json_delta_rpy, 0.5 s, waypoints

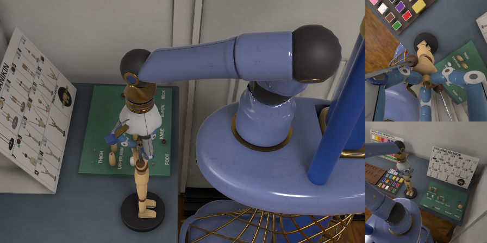R 366 122 290, 0 -1 -100, 37 -93 1, 15, tips 0 -16 132, 15 8 132, -12 6 133. Base. Camera 315 808 1160, -4 -66 -75, -100 1 5

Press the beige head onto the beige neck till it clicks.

{"arm": {"position": {"x": 0.4, "y": -0.6, "z": 12.8}, "grip": 0.34, "thumb": {"thumb_x": 0.0, "thumb_y": -16.6, "thumb_z": 2.0}, "index": {"index_x": 14.4, "index_y": 8.3, "index_z": 3.0}, "middle": {"middle_x": -16.8, "middle_y": 10.1, "middle_z": 2.0}}}
